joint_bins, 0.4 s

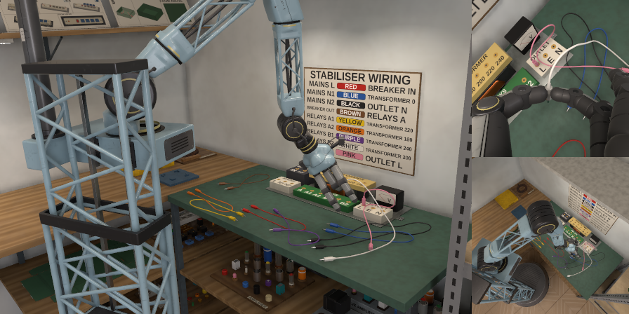R joints 52 47 7 129 11 -35 105, 505 -468 983, 40 -48 -78, -91 -33 -26, 3, tips 0 -16 159, 30 99 174, 0 10 161, -30 98 174. Torso joints 706. Camera -858 -791 1505, 85 45 -29, 45 -89 -5

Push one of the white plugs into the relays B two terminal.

98 165 143 111 201 30 67 0 128 129 127 128 126 129 128 127 127 128 127 128 128
